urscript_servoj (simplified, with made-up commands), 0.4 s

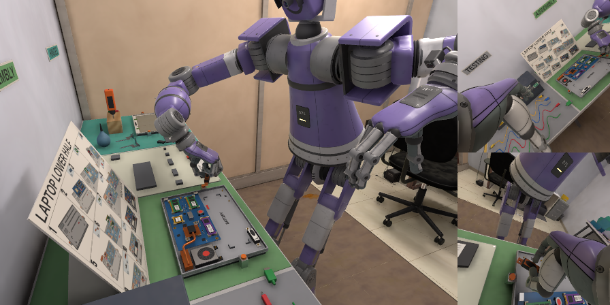R joints 82 48 -85 104 105 -77 -91, 337 -129 68, 0 0 -100, -77 64 0, 4, tips 18 33 107, 19 58 108, 7 45 62, -10 43 56. L joints 86 116 -58 127 113 -55 -14, 324 381 317, 0 0 -100, -90 44 0, 96, tips 15 12 123, 21 -106 124, 4 -106 125, -13 -107 122. Torso joints 476. Base. Camera 750 538 528, -54 -72 -43, -80 60 -1
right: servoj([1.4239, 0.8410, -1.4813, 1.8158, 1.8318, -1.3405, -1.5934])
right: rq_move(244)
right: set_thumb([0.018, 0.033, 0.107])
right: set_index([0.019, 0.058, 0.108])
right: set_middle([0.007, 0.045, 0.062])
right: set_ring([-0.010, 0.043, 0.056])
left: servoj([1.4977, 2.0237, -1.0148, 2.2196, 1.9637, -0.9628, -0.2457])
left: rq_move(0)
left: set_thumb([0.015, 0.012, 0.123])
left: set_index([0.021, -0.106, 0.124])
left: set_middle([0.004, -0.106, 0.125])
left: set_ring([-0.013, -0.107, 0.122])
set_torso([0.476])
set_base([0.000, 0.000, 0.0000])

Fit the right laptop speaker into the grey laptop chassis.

right: servoj([1.4121, 0.6758, -1.5401, 1.8082, 1.7578, -1.4324, -1.6980])
right: rq_move(255)
right: set_thumb([0.018, 0.036, 0.104])
right: set_index([0.020, 0.052, 0.105])
